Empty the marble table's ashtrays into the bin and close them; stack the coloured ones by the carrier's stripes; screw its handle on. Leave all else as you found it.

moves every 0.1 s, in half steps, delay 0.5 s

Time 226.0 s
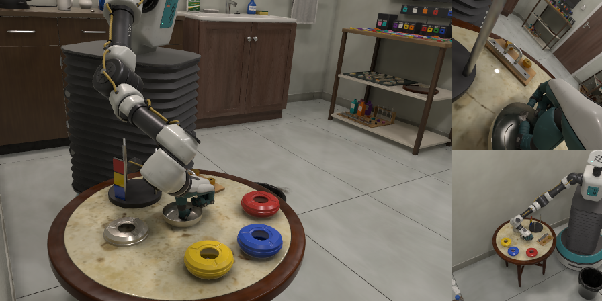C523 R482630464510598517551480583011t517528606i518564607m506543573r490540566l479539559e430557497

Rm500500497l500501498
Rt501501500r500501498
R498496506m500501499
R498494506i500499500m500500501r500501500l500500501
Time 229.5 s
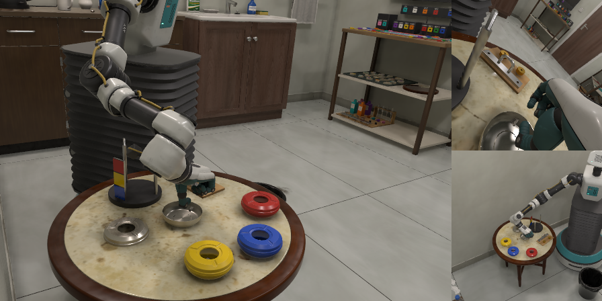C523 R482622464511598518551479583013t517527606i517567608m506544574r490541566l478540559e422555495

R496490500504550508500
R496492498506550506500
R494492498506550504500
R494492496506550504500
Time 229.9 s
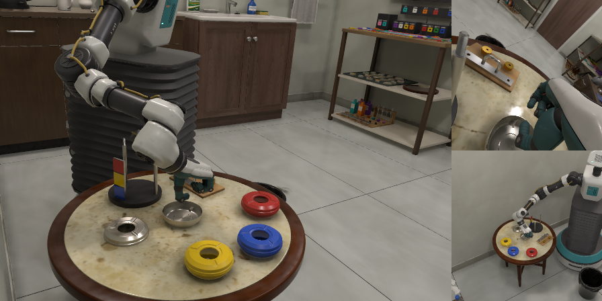C523 R481619464508599512574487566013t517527606i517567608m506544574r490541566l478540559e408551493

R494494496508550506500
R494494496508550506500
R494494496506550506500
R494492496506550506500
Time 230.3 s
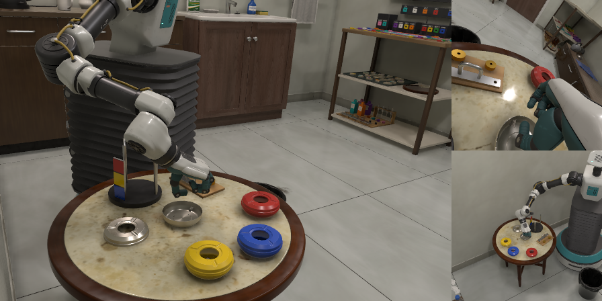C523 R481618464505599512595491531013t517527606i517567608m506544574r490541566l478540559e397543491

R496492498508550504500
R496492500508550504500
R496494500506544504500
R496494498504538504500
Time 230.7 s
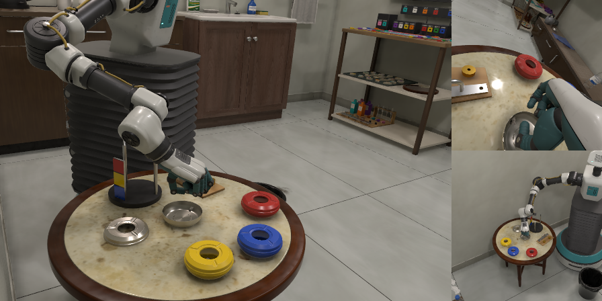C523 R480617463506599515600495496013t517527606i517567608m506544574r490541566l478540559e391534489

R496494500504524502500
hold
R498494502500502500500
hold
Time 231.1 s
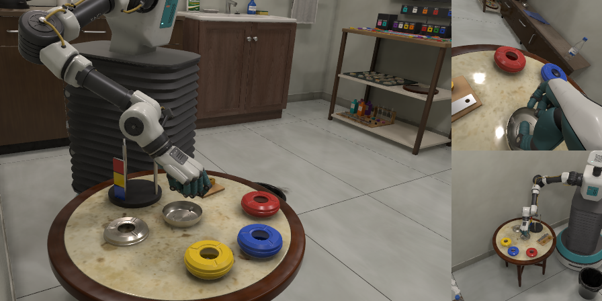C523 R479616462508598518592500462013t517527606i517567608m506544574r490541566l478540559e387531490

hold
Rt501500501i500501501
Rt501495508i498507510
Rt501482517i497521517
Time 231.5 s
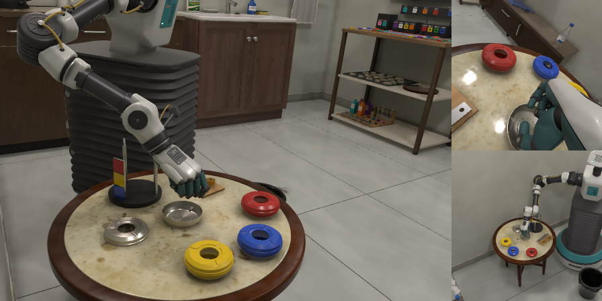C523 R479616462509598519586502449013t517527606i517567608m506544574r490541566l478540559e386532491

Rt501471517i498529515
Rt500468509i500529505
Rt498478501
Rt497489498i501509498
Rt497495499
hold
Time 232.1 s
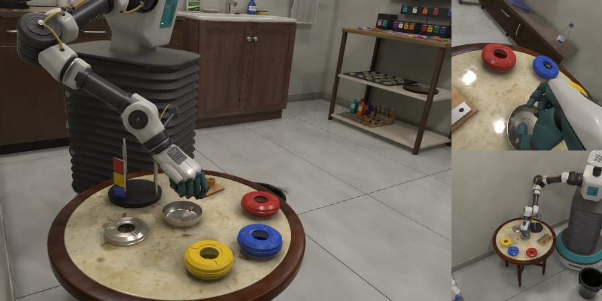C523 R479616462509598519586502449023t518522615i515576619m506544574r490541566l478540559e385532491

Rt499500500i500498501
Rt500516501i500482502
Ri500483502
Rt500514500i500486500
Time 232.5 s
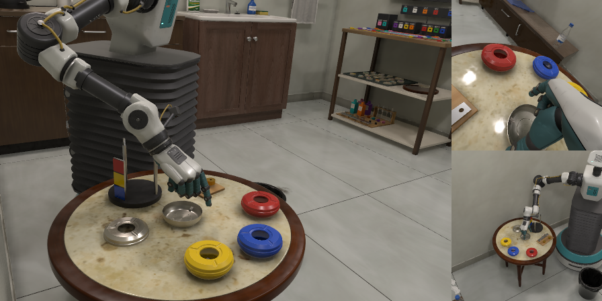C523 R479616461509598519586502449068t517490624i515604624m506544574r490541566l478540559e385532491

Rt500512500i500490500
Rt500514500i500489500
Rt500515500i500488500
Rt500512500i500489500
Rt500509500i500488500
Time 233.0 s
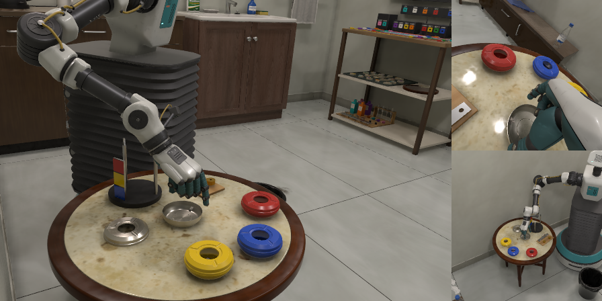C523 R479616461509598519586502449052t515500625i515591626m506544574r490541566l478540559e386532491

Rt500508500i500488500
Rt500509500i500488500
Rt500509500i500494500
Rt500501499i500497499
